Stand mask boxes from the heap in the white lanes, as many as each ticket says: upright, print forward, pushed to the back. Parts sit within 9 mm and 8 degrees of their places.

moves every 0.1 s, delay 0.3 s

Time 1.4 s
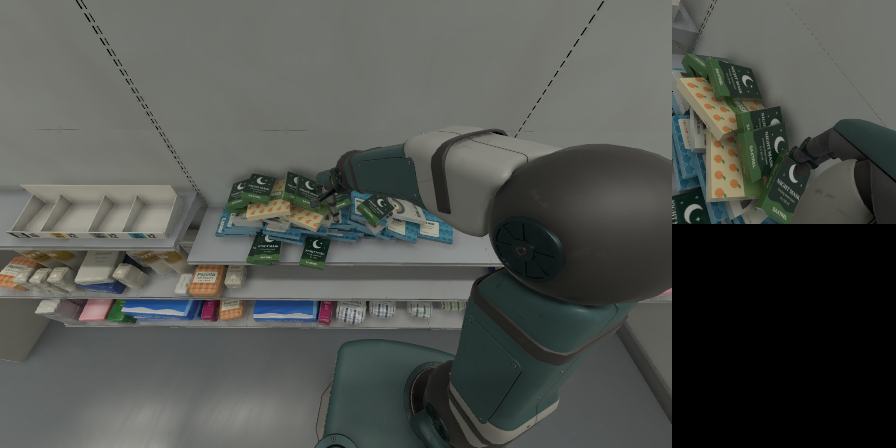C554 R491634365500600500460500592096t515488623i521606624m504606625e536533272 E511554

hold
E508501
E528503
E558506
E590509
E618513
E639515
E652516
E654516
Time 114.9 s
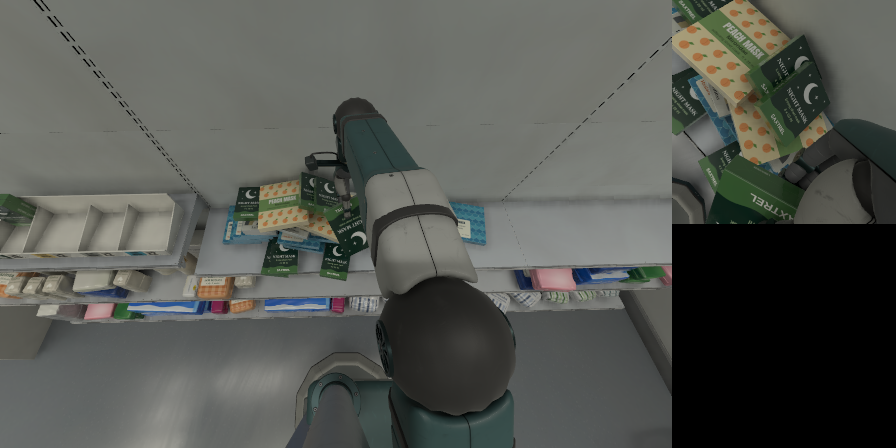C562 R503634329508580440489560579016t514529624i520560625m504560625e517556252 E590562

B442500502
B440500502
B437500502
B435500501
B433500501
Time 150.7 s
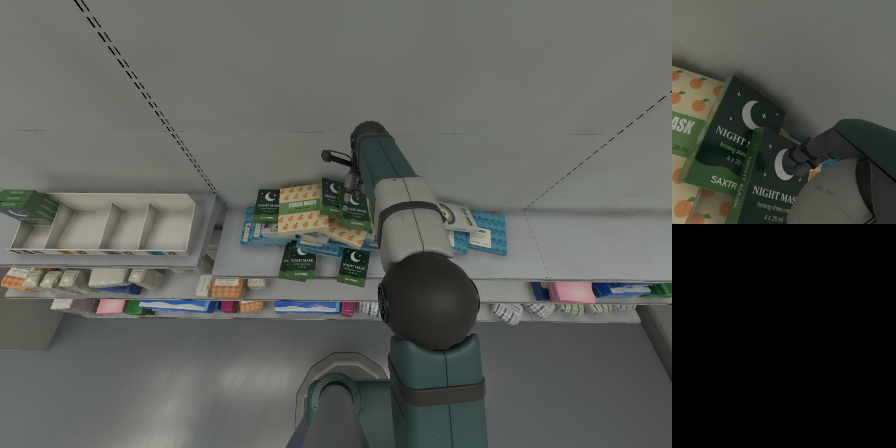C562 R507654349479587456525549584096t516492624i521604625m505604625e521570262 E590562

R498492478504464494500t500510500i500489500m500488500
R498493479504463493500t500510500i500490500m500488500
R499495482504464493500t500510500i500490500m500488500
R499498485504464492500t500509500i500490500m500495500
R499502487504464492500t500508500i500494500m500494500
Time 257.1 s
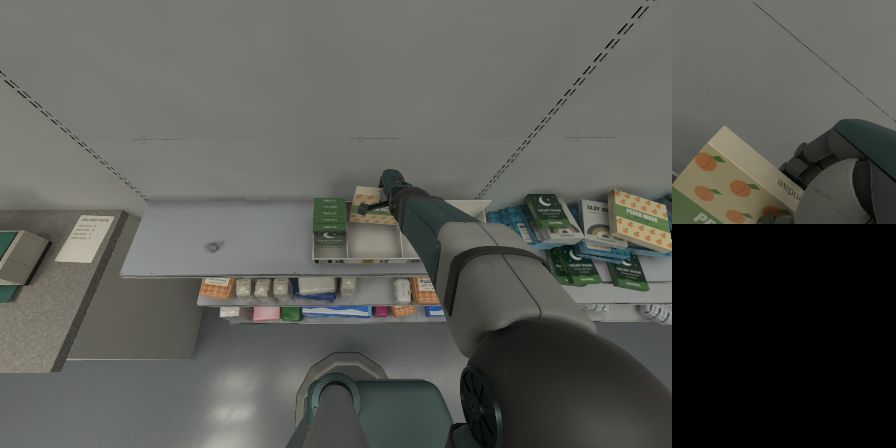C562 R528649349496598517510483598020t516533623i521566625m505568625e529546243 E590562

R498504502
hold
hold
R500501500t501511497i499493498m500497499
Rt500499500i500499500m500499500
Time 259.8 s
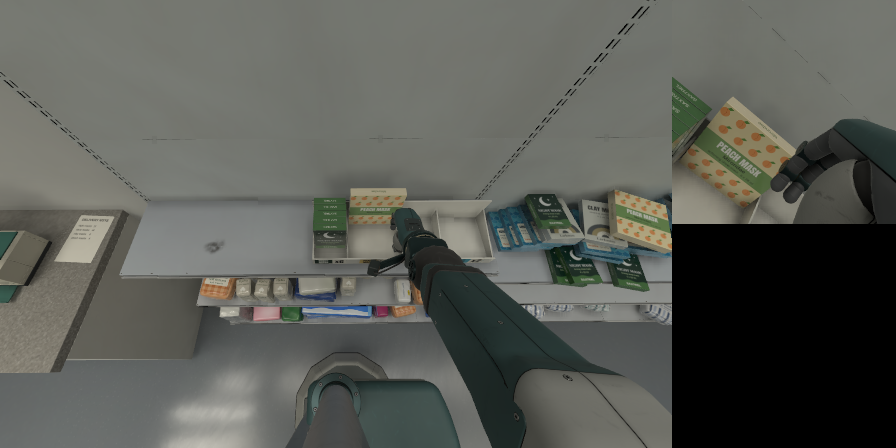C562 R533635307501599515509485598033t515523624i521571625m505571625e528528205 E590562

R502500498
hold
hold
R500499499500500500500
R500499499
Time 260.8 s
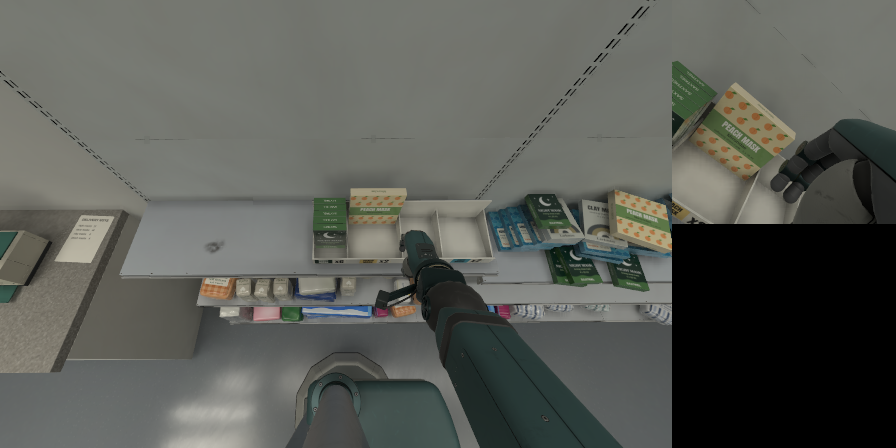C562 R535634298502599514511486598033t515523625i521571625m505571625e528527196 E590562

B506500500
B512500500
B519500500
B525500499
R501500500 B531500499
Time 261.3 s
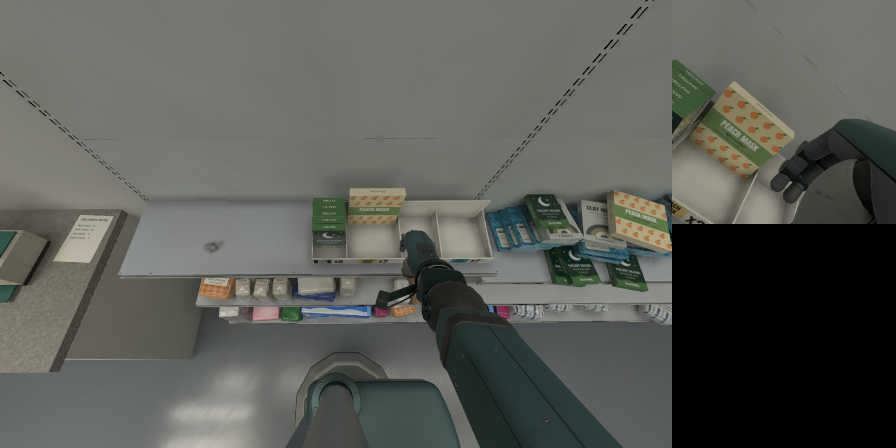C562 R536634298502599514511486598033t515523625i521571625m505571625e528527196 E590562

B537500499
B543500500
B548500500
B553500499
B557500499
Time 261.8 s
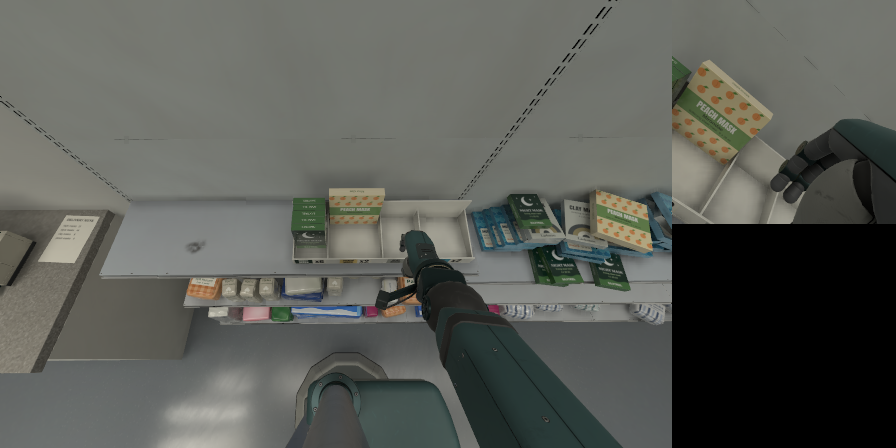C562 R536634298502599514511486598033t515523625i521571625m505571625e526527196 E590562

B560500499
B564500499
B567500499
B570500500
B571500500
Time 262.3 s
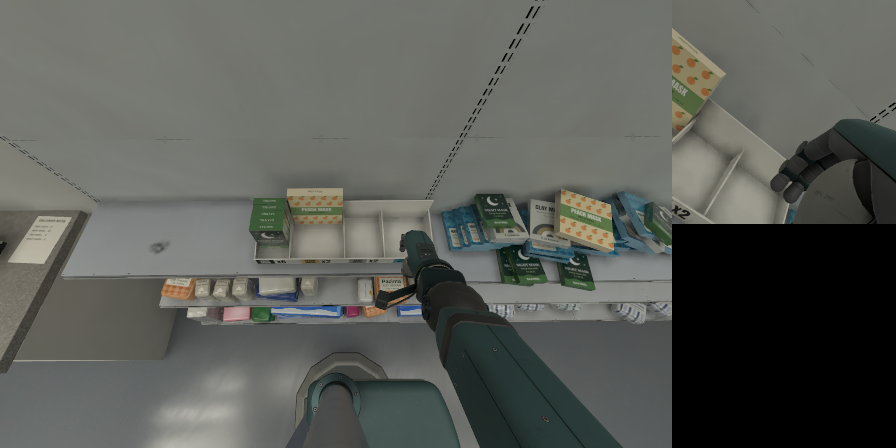C562 R535634298502599514511486598033t515523625i521571625m505571625e528527196 E590562

B572500499
B573500499
B573500499
B572500499
B571500499
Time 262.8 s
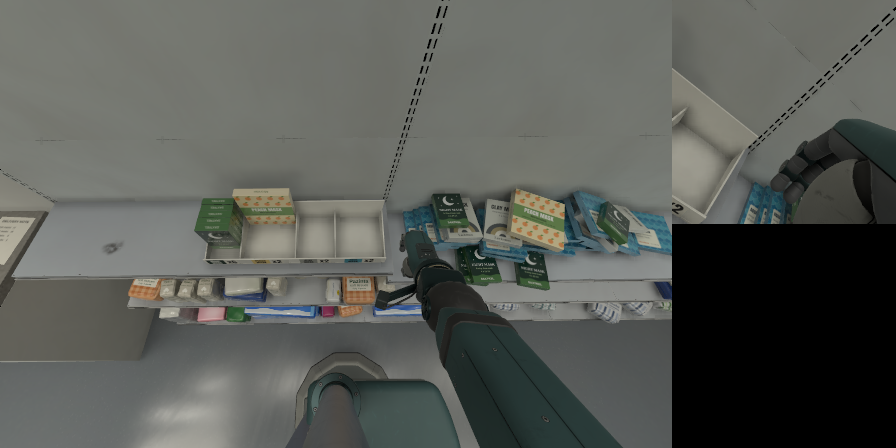C562 R535634298502599514511486598033t515523625i521571625m505571625e524527196 E590562

B569500499
B567500499
B564500500
B561500500
B557500500
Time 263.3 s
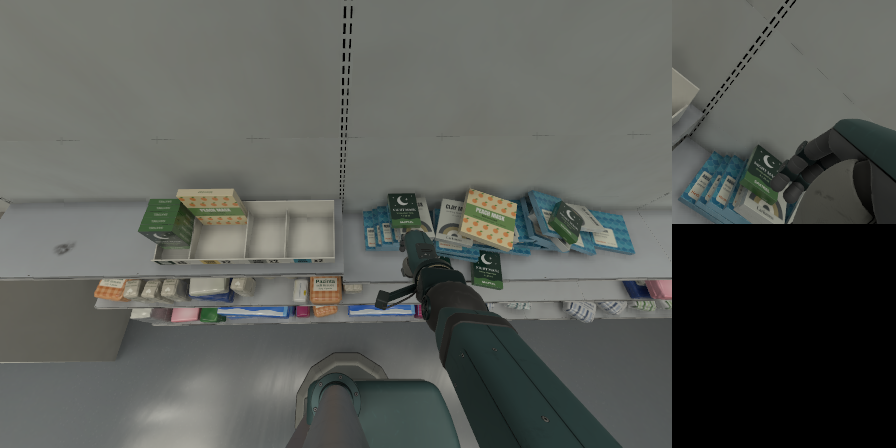C562 R535634298501599514511486598033t515523625i521571625m505571625e527527196 E590562

B553500499
B548500499
B542500499
B537500500
B531500500
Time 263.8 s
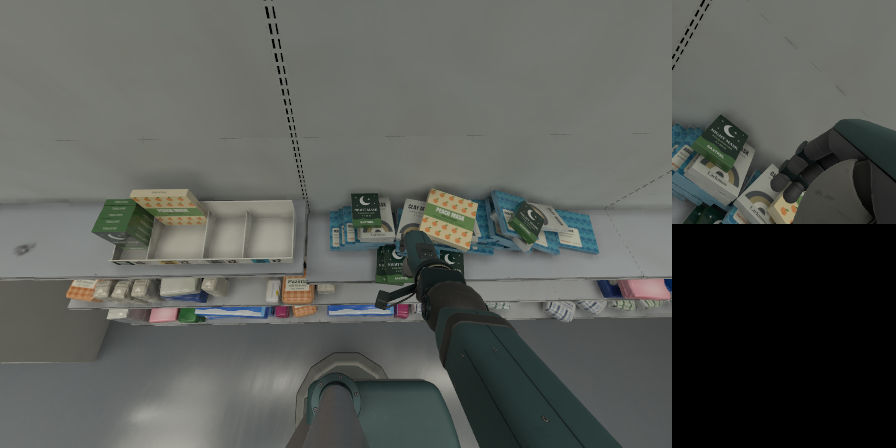C562 R535634298501599514511486598033t515523625i521571625m505571625e525527196 E590562

B525500500
B519500500
B513500500
hold
hold
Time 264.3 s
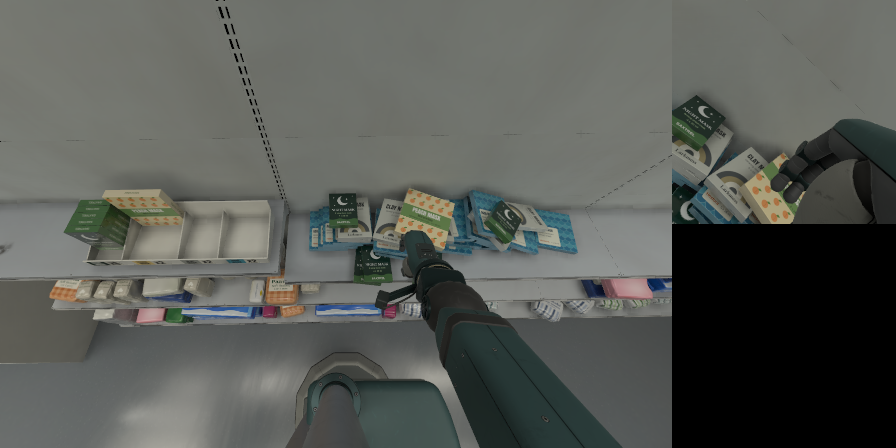C562 R535634298501599514511486598033t515523625i521571625m505571625e527527196 E590562

hold
hold
hold
R513503501500503500500
R524507502501506500500
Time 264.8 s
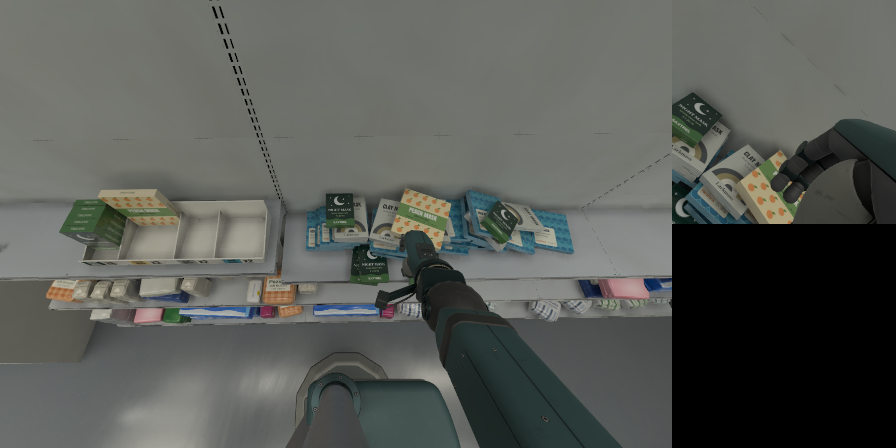C562 R535634298502599514511486598033t515523625i521571625m505571625e528527196 E590562

R533511503501508500500
R539512503501510500500
R541512503501510500500
R540511503501509499500
R535509503501507499500
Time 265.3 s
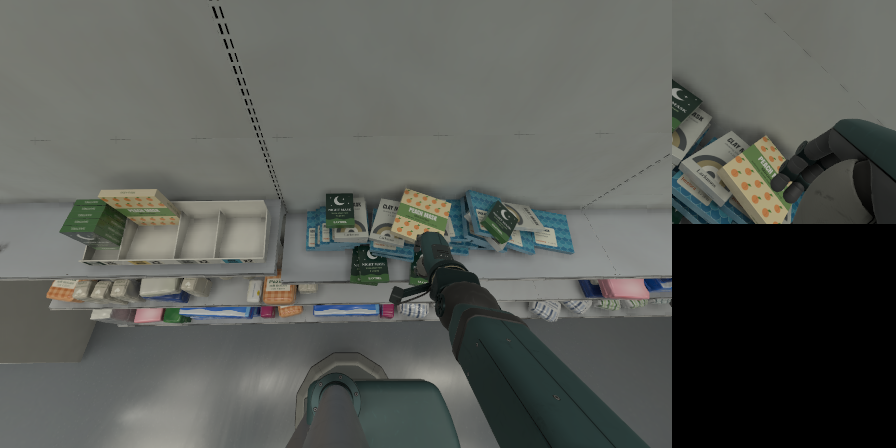C562 R548638299503599514523485596033t515523625i521571625m505571625e530528202 E590562

R528507502501506499500
R517504500
hold
hold
R501500499500500500500
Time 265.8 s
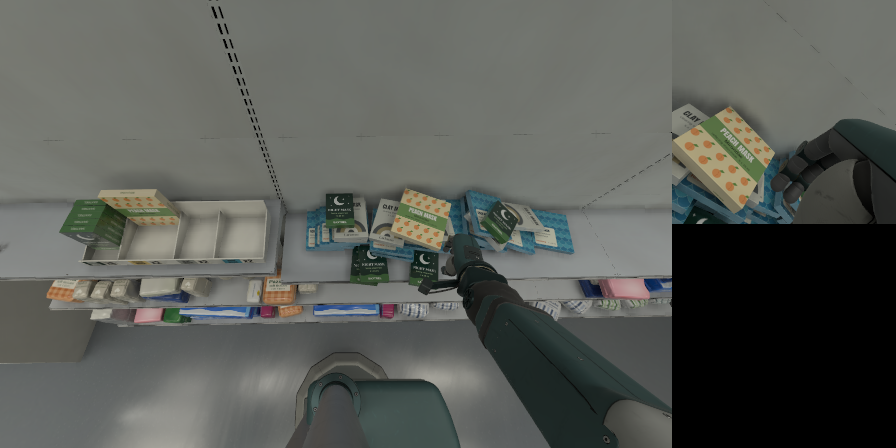C562 R564642300505599515534484593033t515523625i521571625m505571625e534530209 E590562

hold
hold
R500500500
R500501500
hold
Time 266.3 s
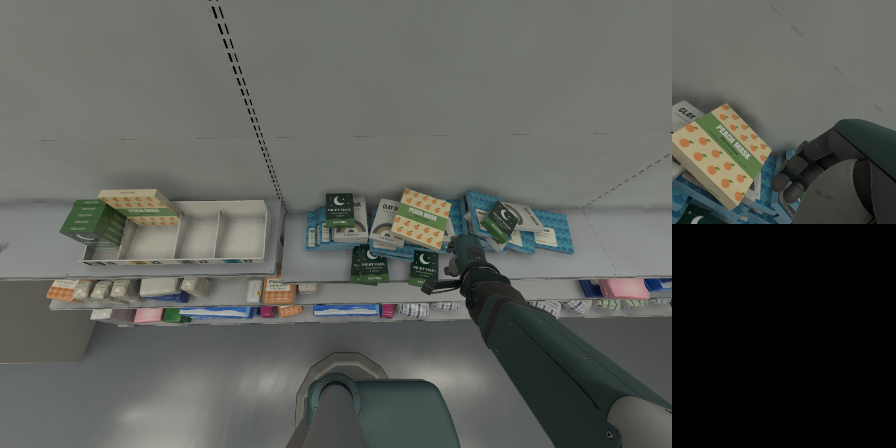C562 R564642300506599515534484593033t515523625i521571625m505571625e534530209 E590562

hold
hold
R500507516496501504500
R500514534491502507500
R501521550487502509500
R501525557485503510500
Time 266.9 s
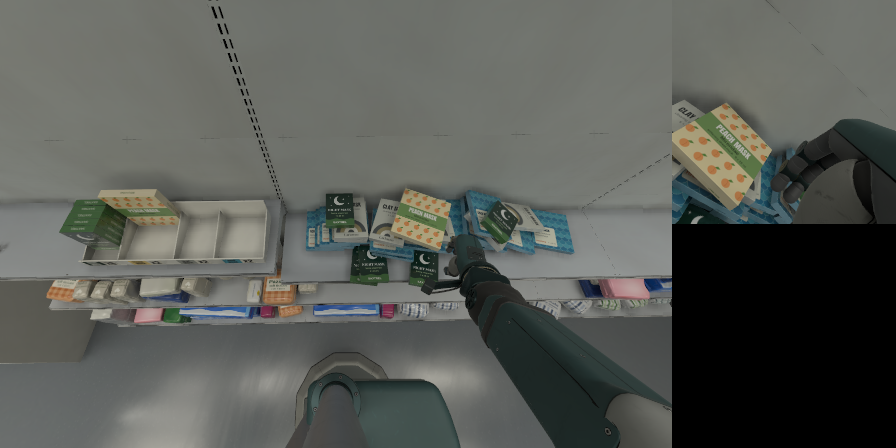C562 R564643301505599514535485593033t515523625i521571625m505571625e536531213 E590562

R501526559484505511500
R500526559484506510500
R500526558485506509500
R500524555486505507500
R500521546488505506500
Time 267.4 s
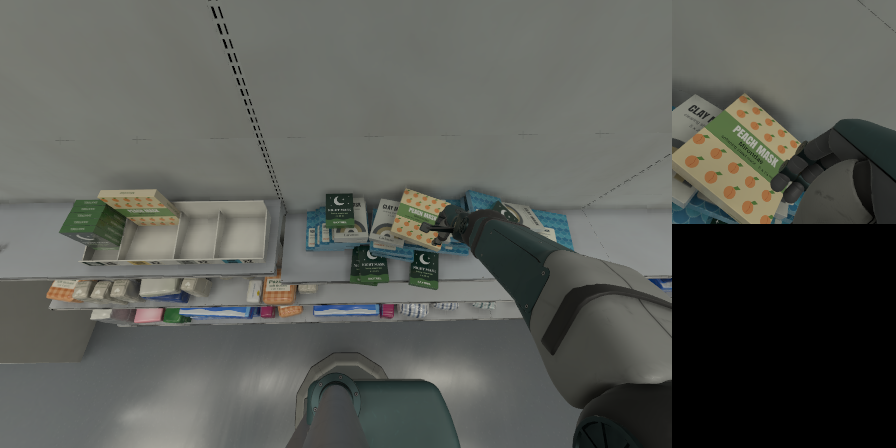C562 R564654325488599491540513591033t515523625i521571625m505571625e542543236 E590562

R500516536491504504500
R500508520495502502500
hold
hold
hold
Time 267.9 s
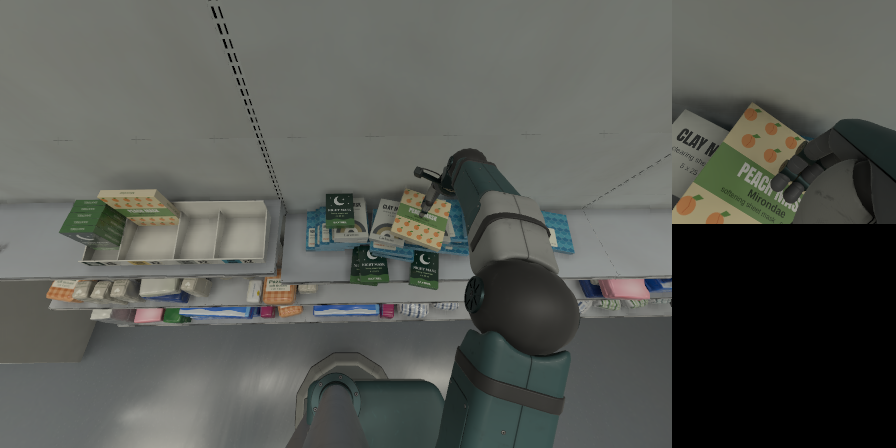C562 R564666350474591467544541580033t515523625i521571625m505571625e546575262 E590562

hold
hold
Rt504502500i500504501
Rt527514498i501520500m499513503
Rt547535485i503547491m499539502
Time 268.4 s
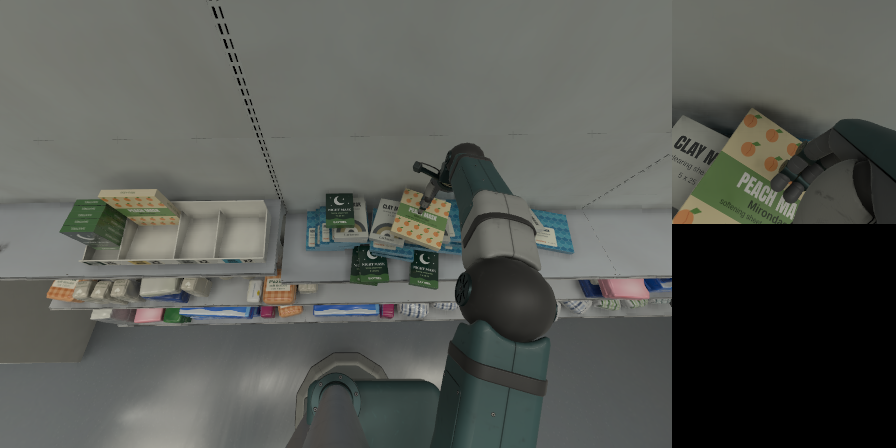C562 R564667352473590466545543579033t515523625i521571625m505571625e547578264 E590562

R500500500t546552469i504556480m500567487
Rt520560457i504544477m500562477
Rt493550462m501538477
Rt485529479i501510492
Rt491509494i500507493m500506493
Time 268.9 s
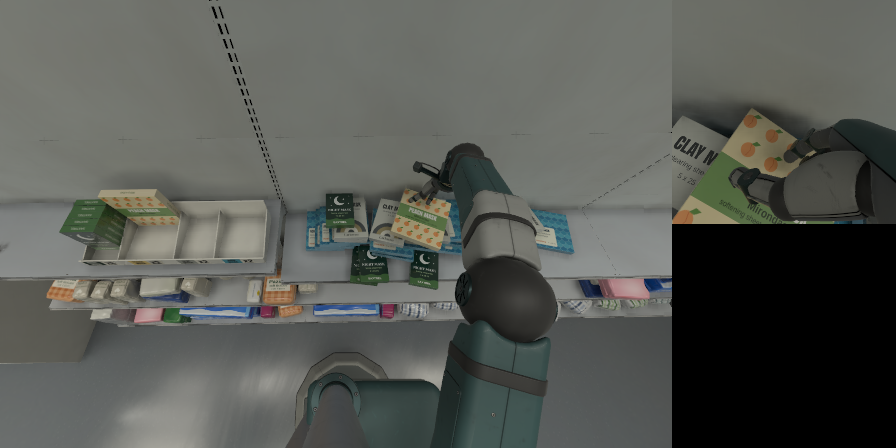C562 R564667352473590466545542579046t569565604i525625613m504627622e547578264 E590562

Rt494503500
R500505500
R499513500500501500500
R499518501
R500517501
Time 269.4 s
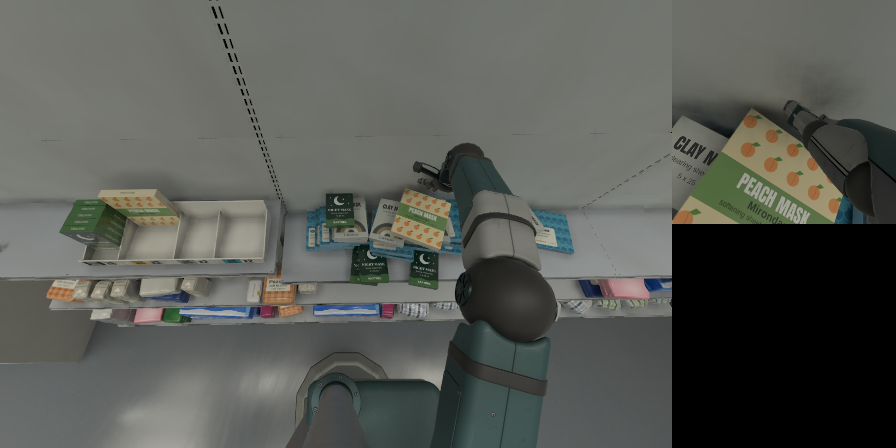C562 R564667353473590467545542579030t558603575i526643598m504653602e547578264 E590562

R498512496
R495506487
R492501480
R491500477
R494494483500499500500
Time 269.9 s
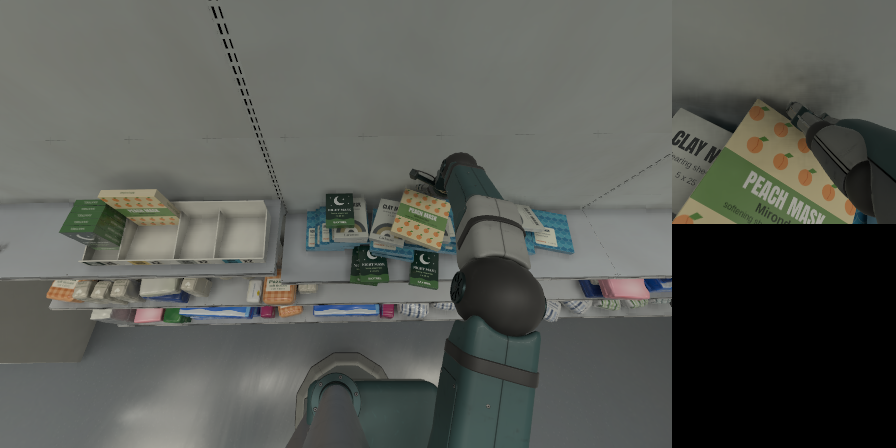C562 R563675351473590467545543578030t556604575i526644597m504654601e546579264 E590562

R498484493
R501476499500500500500
R502471501
R502475501
R501487500
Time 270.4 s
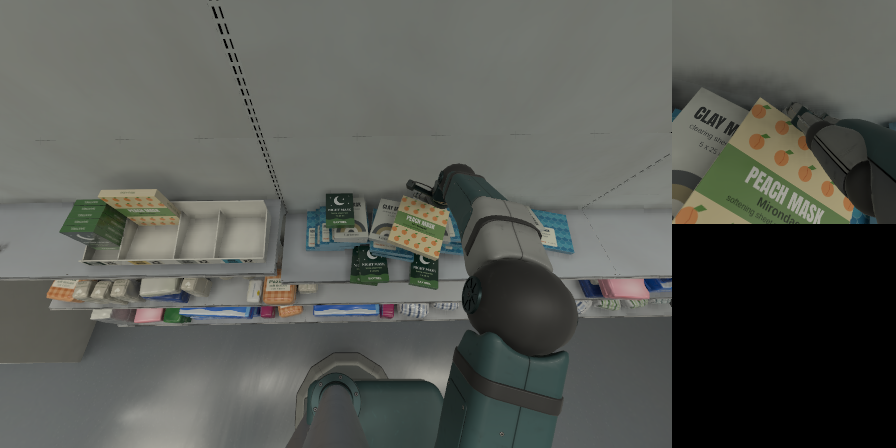C562 R560672344473591467545542579030t556604575i526644597m504654601e545570261 E590562

hold
hold
hold
hold
hold
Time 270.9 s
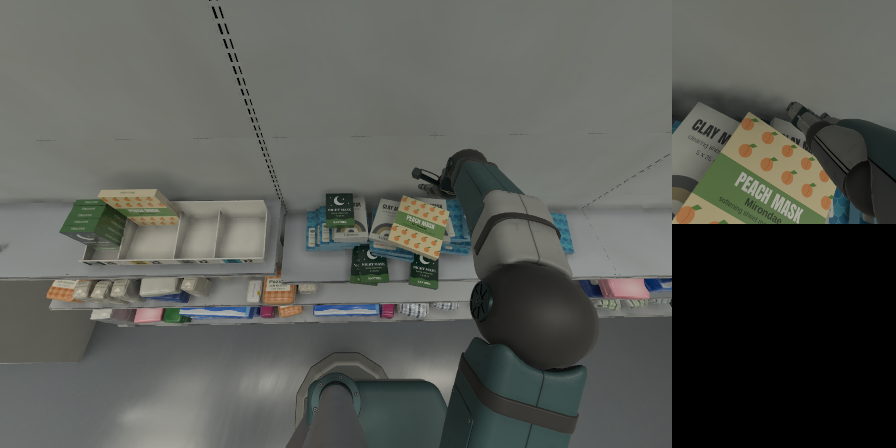C562 R561662344473591467545542579030t556604575i526643597m504654601e545566258 E590562

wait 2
Rt503498501i500498502m500499501
Rt517485509i499490511m500493507
Rt522457526i497481518m500480516
Rt504429542i496473521m500464520
Rt463413540i496474516m500465515
Rt441425523i498481510
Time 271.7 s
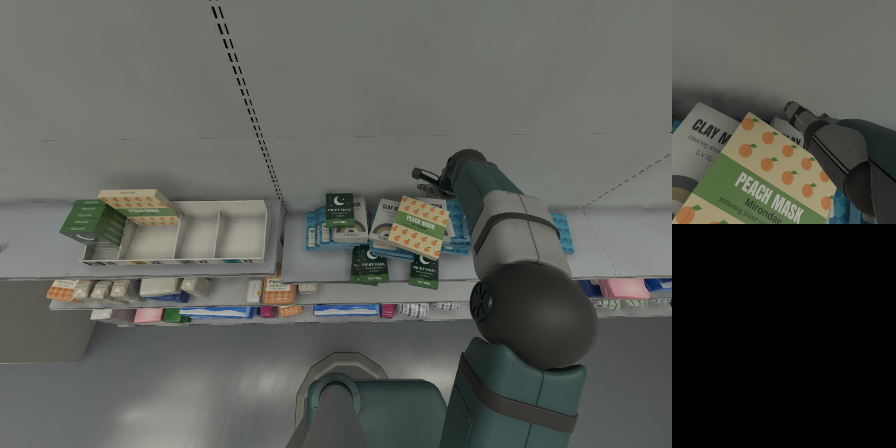C562 R561662344473590467545542579033t567595580i526637604m504649606e545567258 E590562

Rt452456506m500488502
Rt476479497
Rt491492497
R499498496500495499500t496512500i500489501m500487500
R497497490500486497500t498515501i500488501
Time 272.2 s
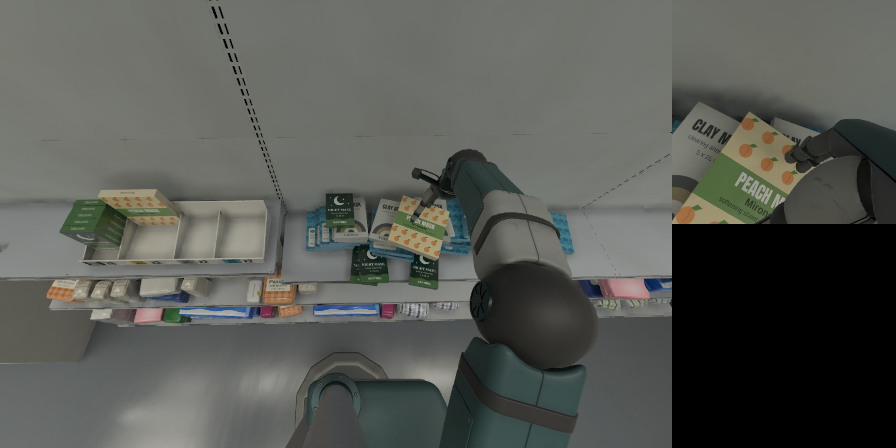C562 R561662344473590467545542579096t524496626i521606624m504609625e545567258 E590562

R496495485501477494500t499514501i500489500m500488500
R495493480502469492500t500512500i500491499m500488500
R495493477501466491500t500512500i500490500m500488501
R495493477501465490500t500511500i500489500m500488500
R495495479501464490500t500509500i500488500m500488500
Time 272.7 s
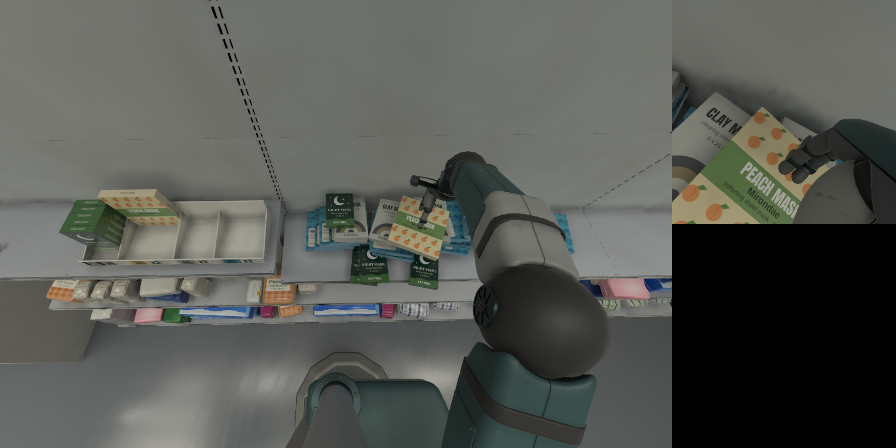C562 R560661339488592463526539588072t515505625i521591626m504592625e543560254 E590562

R494497481500464489500t500504499i500497499m500499499
R495501484500465489500t500501500i500496500m500496500
R495504487501465489500t500503500i500496500
R496505488501465488500t501513498i500489499m500493499
R496506489501464488500t500503500i500497500m500499500
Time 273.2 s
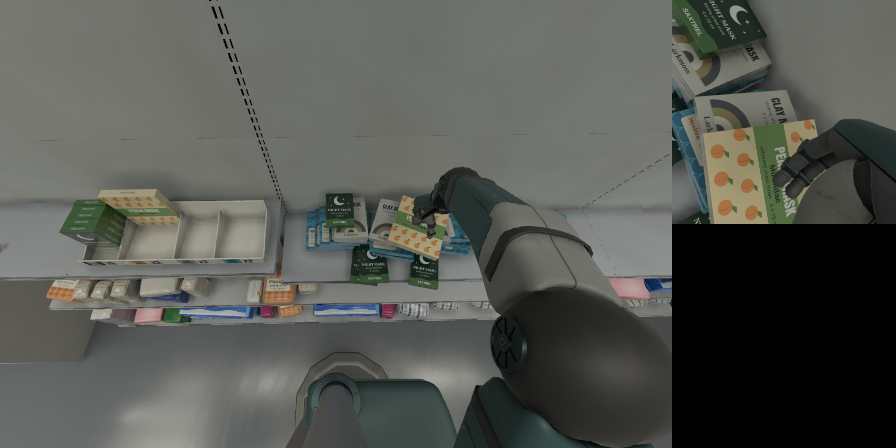C562 R559658329526592469477537590043t515518624i521576625m504577625e540552248 E590562

R496506489501465487500t500497500i500502500m499500500
R497507488501465487500m500501501
R498506488501465486500i500503500
R498507488501465486500
R499507488500466485500
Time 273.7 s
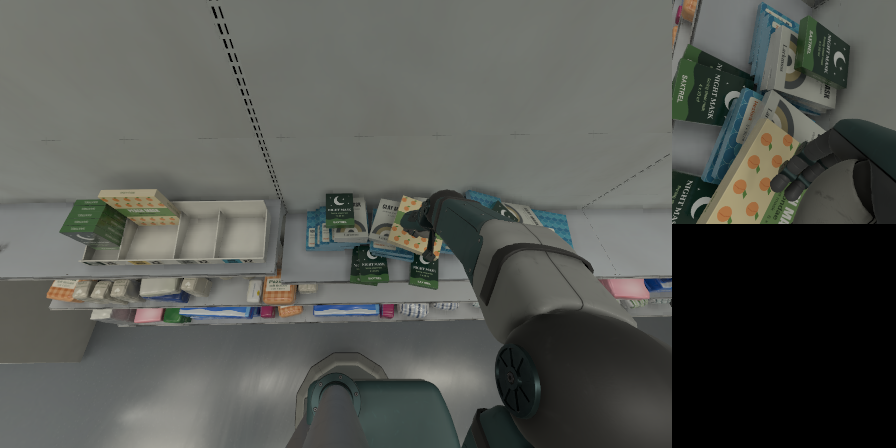C562 R558661323559580504432548556036t515522624i521572625m504574625e536546242 E590562

R499508488500466485500
R499510489501466484500
R500514491501467483500
R501518493501467483500
R501522494501467482500
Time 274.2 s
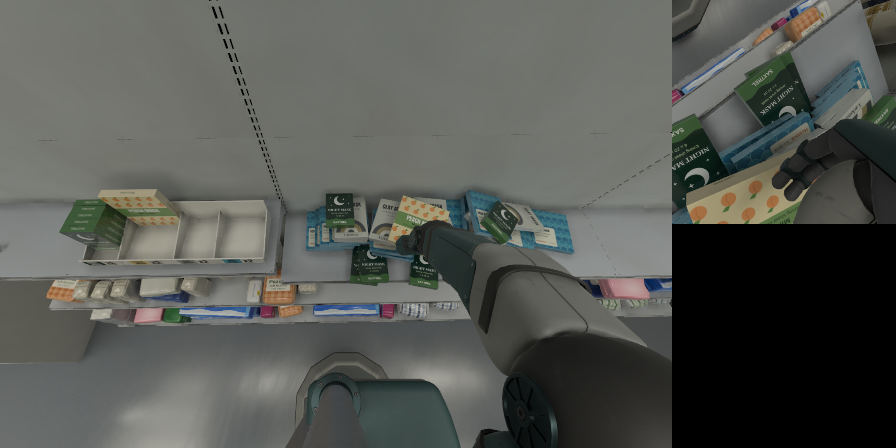C562 R557664319564564542426566513039t515520624i521574625m504574626e535544239 E590562

R501525496501468482500
R501524497500470483500
R501524499500475485500
R503524504500482488500
R504518506500489493500
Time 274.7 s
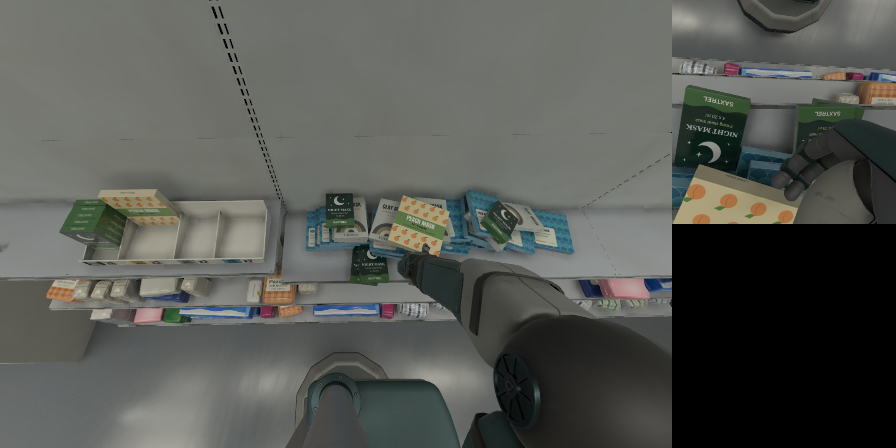C562 R556674317544545578455586476039t515520624i521574625m504574626e536547243 E590562

R502508503500495497500
hold
hold
R500500500
R503500506
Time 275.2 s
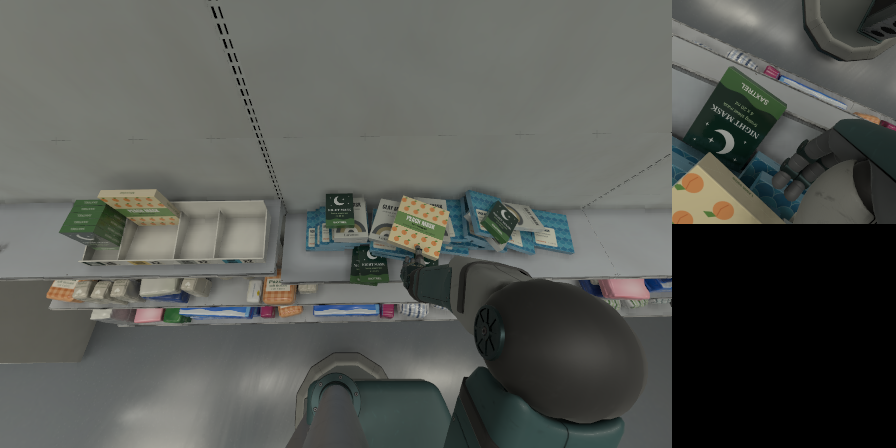C562 R556684319526538589481592466039t515520624i521574625m504574626e538555251 E590562

R507501515501501500500
R509501520
R509500520
R506499515
R503499507
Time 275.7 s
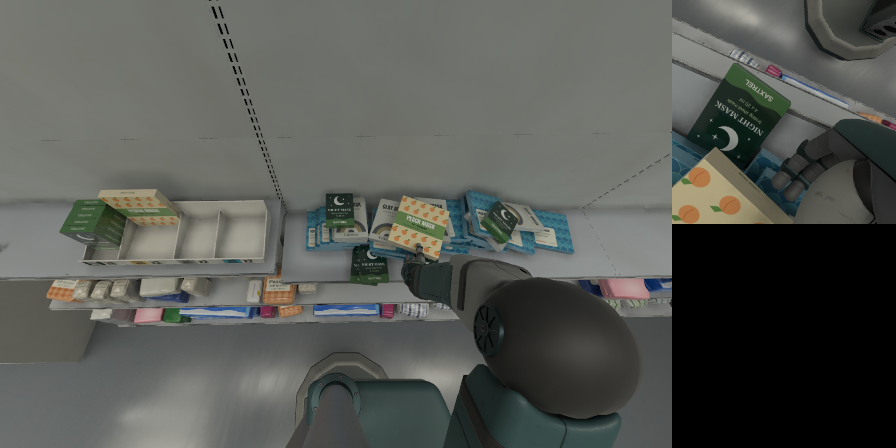C562 R558684323527537589480592467039t515520624i521574625m504574626e540557253 E590562

hold
hold
hold
R500500500500500500500t500505500i500495500m500494499
hold
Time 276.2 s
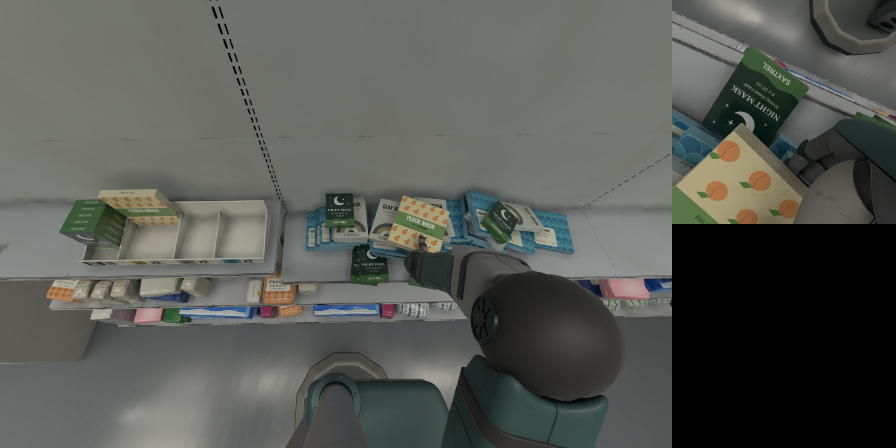C562 R561684328528537589481592467039t515520624i521574625m504574626e540558254 E590562

Ri500496500m500495500
Rt500504500i500496500m500501500
Ri500496500m500501500
Rt500503500i500501500
Rt500503500i500501500
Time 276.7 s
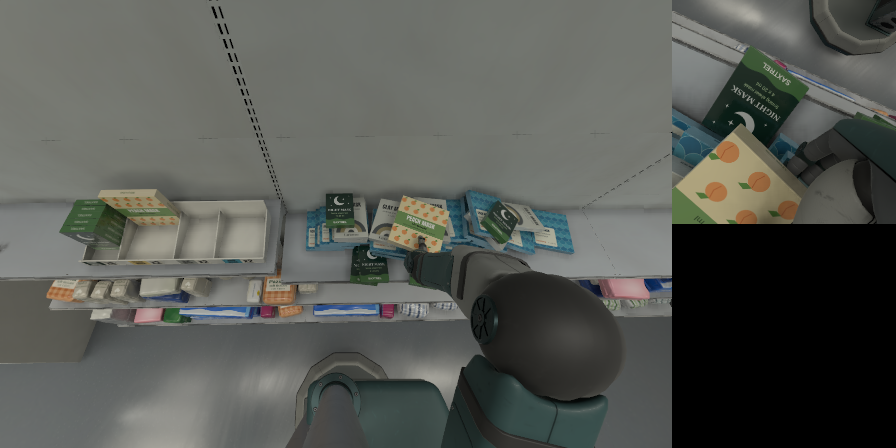C562 R561684328528537589481592467030t515524624i521569625m504569625e540558254 E590562

Rt500504500
hold
Rt500499500i500498500
Rt500508498i499492498m500496499
Rt501518494i499486496m500493498
Rt502525491i499483495m500491497
hold
R499491497
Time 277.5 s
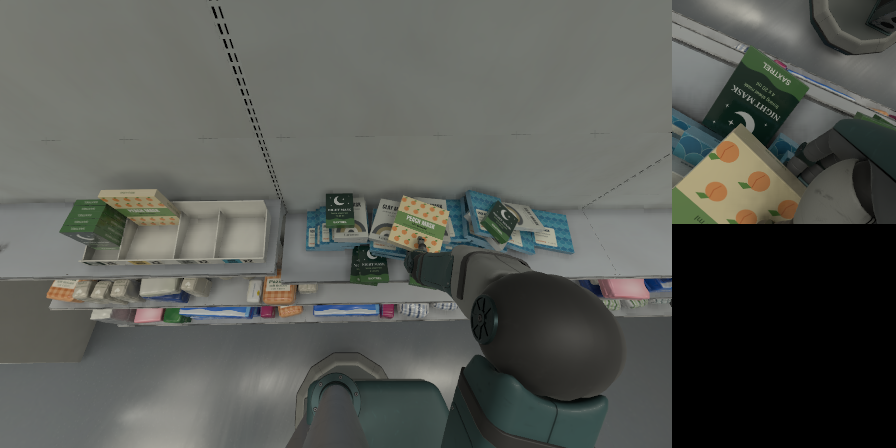C562 R561684328528537589481592467024t515530624i521568625m504569625e540558254 E590562

R499475492
R498459487500501500500i500484495
R499447484
R498441484500505503500
R497440486499513509500
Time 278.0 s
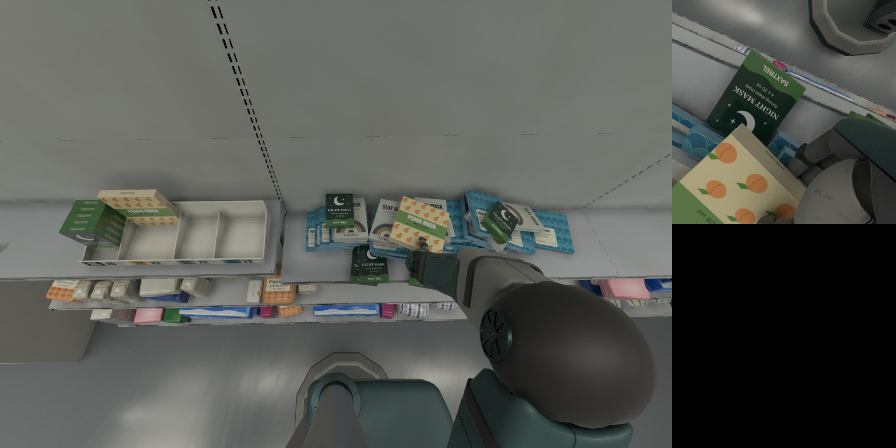C562 R560674325528537588480592467020t515533623i521567625m504568624e539551246 E590562

R495449491498521514500
R494465496497528517500
R495479501497533519500
R497488504497535518500
R497493504496535517500
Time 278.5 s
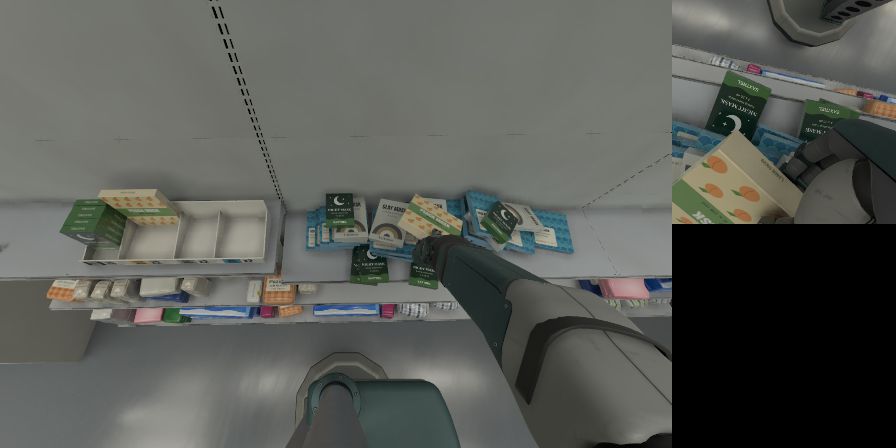C562 R559649319542545579460587472019t515532623i522566625m504568624e535537228 E590562

R497494503496535516500
R498494502496535514500
R499494503496536514500
R499495503496536513500
R500495503496536512500
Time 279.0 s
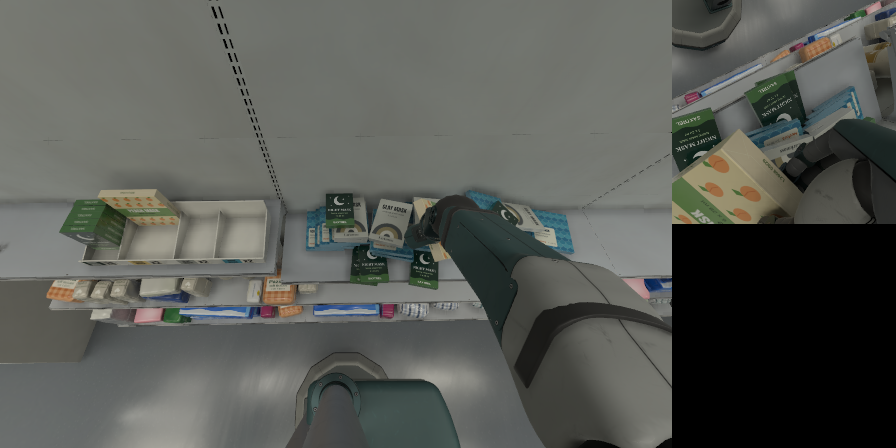C562 R558644318564569534425565510019t515532623i522566625m504568624e534537229 E590562

R501495503495537511500
R502495503495537510500
R502496502495537509500
R502496502495538508500
R502496502495538507500
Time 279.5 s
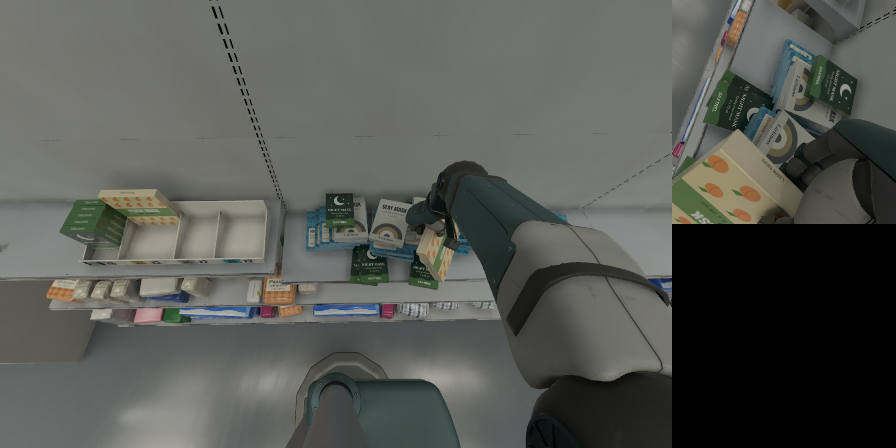C562 R557642318554583485435552555019t515532623i522566625m504568624e536542236 E590562

R503496501495538506500t504522492
R503497501495538505500
R502497500495538504500
R501498498494537504500
R500500496494535503500
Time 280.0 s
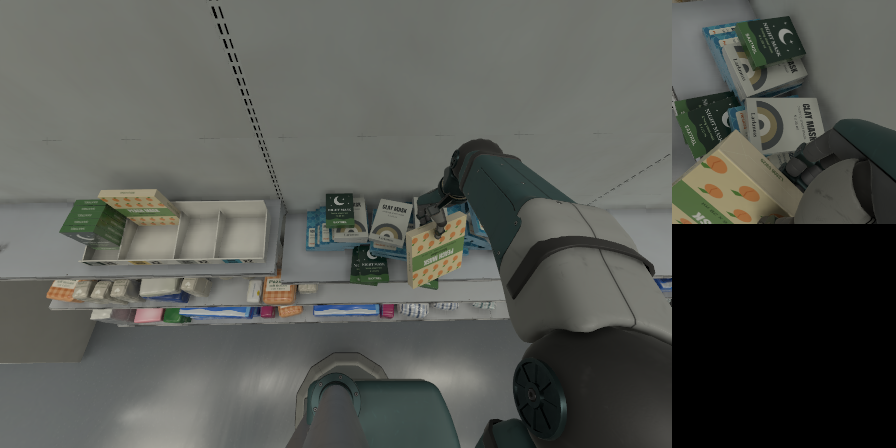C562 R557640318522585452474553581019t515532624i522566625m504568624e538545241 E590562

R499500496496526501500
R499500498498512500500
hold
hold
hold
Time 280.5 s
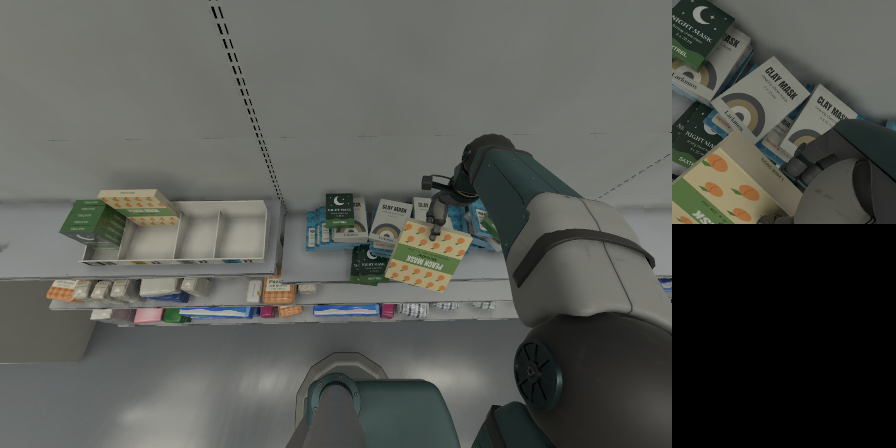C562 R555640317485580442520560578019t516533624i522566625m504567624e541548243 E590562

R500499499500500500500 B499500500
R500499499 B496500500
B491500500
B486500501
B481500501
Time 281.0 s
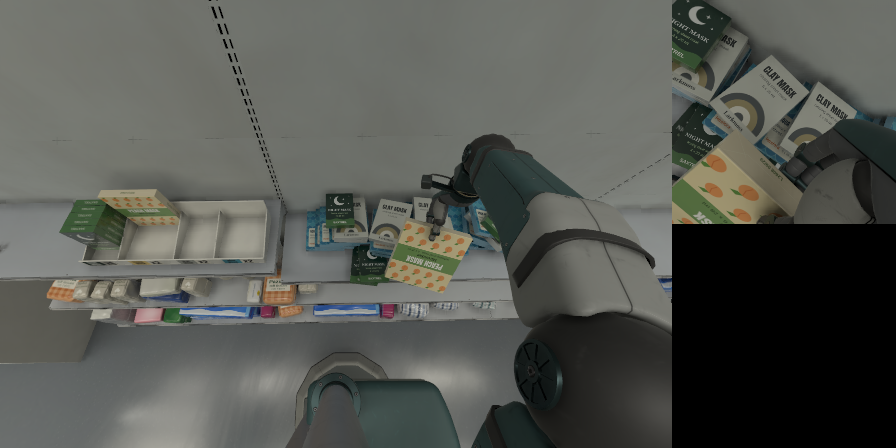C562 R555640316485580442520560578019t516533624i522566625m504567624e541548243 E590562

B477500501
B473500502
B468500502
B464500502
B459500502
